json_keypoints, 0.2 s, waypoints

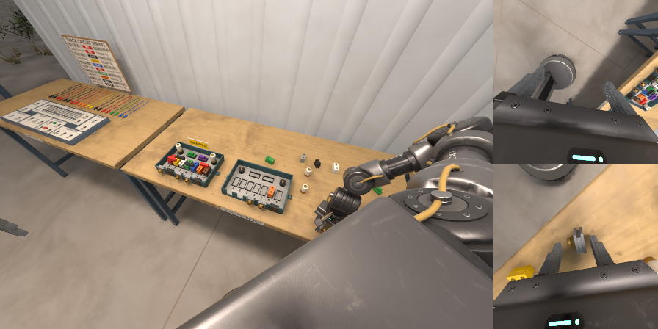R 216 -455 45, 0 0 -100, 97 25 0, 51. L 430 370 373, 0 0 -100, 84 -54 0, 110. Base. Head -28 49. Camera 119 -37 757, 58 -31 -75, -48 -88 0
{"right": {"points": [216.2, -454.7, 164.6, 181.6, -463.6, 44.6, 250.9, -445.9, 44.7]}, "left": {"points": [429.9, 370.1, 492.9, 484.6, 335.0, 372.9, 375.2, 405.3, 372.9]}, "base": [0.0, 0.0, 0.000], "head": [-0.497, 0.851]}

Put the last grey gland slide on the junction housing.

{"right": {"points": [215.9, -455.5, 145.2, 181.3, -464.1, 25.2, 250.7, -447.0, 25.2]}, "left": {"points": [429.9, 370.4, 492.8, 484.6, 335.3, 372.8, 375.2, 405.5, 372.8]}}
